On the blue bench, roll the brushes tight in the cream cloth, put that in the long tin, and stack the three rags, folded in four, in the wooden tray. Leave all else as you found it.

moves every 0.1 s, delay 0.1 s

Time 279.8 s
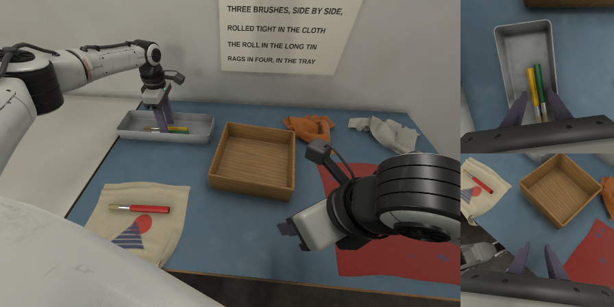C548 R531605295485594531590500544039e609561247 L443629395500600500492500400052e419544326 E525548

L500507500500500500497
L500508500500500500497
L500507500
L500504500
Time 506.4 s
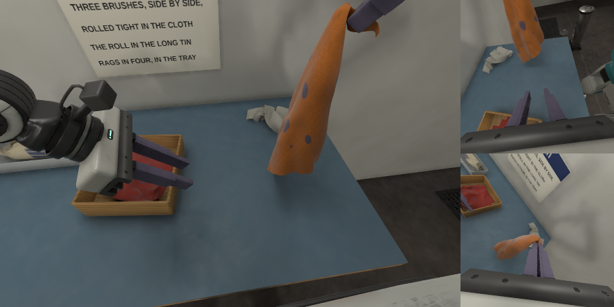C550 R542526328491575566563453561003e618503275 L478587309559578521526506404036e376552257 E490550

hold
R500499500500505504500 L501500499501500498500
R500499500499509508500 L503500498501500497500
R500499500499510509500 L503500498501501496500
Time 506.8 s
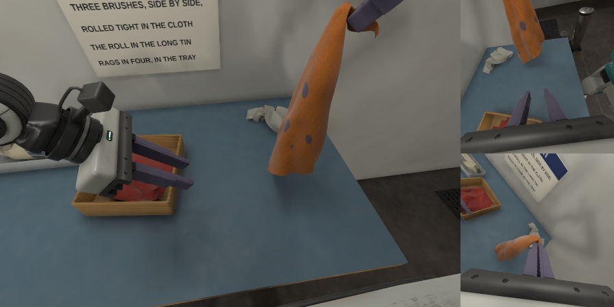C550 R542526328492574566568456558003e617503275 L479587308560577522526506404036e375552256 E490550

R500500500499510510500 L503500498501501496500
R500500500499511510500 L503500498501500496500
R500499500499511509500 L503500497501501497500
R500499500499510509500 L503500497501501497500
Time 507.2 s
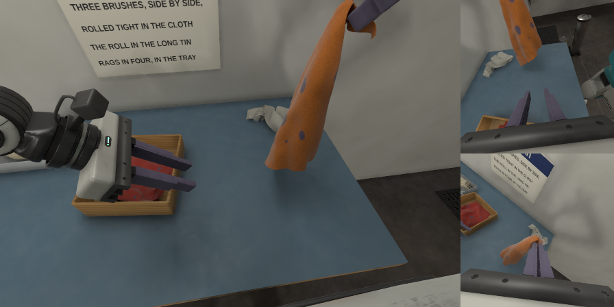C550 R542525328491574567583468546003e618503275 L480587307565573522526506404036e374554254 E490550

R500500500499510509500 L503500498501500496500
R500500500498510509500 L504500498501501496500
R500499500498510509500 L503500497501501496500
R500499500499511510500e501498497 L503500498501501496500
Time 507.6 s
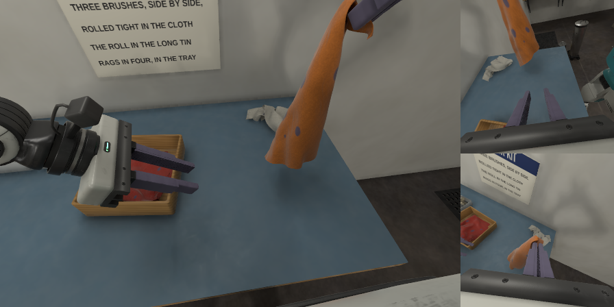C550 R542525328491574566592481533003e618503275 L482587306569569522525506403036e373555251 E490550

R500499500499511510500 L503500497501501496500
R500500500499510509500 L503500498500500497500
R500500500499510509500 L503500498500500497500
R500499500499510509500 L503500498501501496500
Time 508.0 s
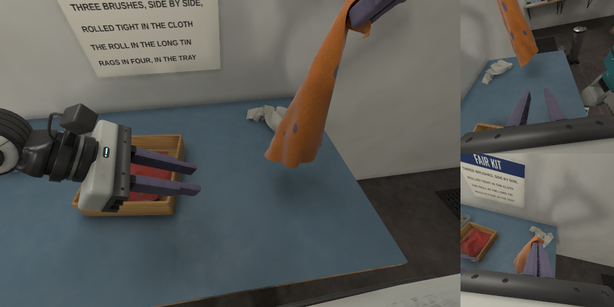C550 R542525328491574567598495518003e618502274 L483587305573565522524506403036e373557249 E490550

R500499500498510509500 L503500498501501496500
R499499500498510510500 L503500497501501497500
R500500500499511510500 L504500497501501497500
R500500500499511509500 L504500498501501496500
